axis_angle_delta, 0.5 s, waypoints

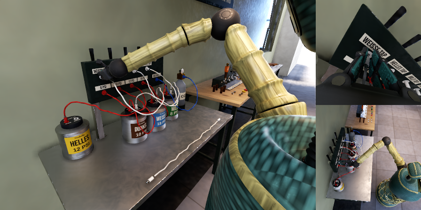R 963 -33 449, 96 -4 -28, 8 -90 42, 14. Base. Camera 81 315 638, 69 -61 -39, -66 -75 0

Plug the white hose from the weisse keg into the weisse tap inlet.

position: 0.9 0.1 0.0; rotation: 0.15 0.39 0.91 0.1; gripper: 0.0
base: 0.0 0.0 0.0
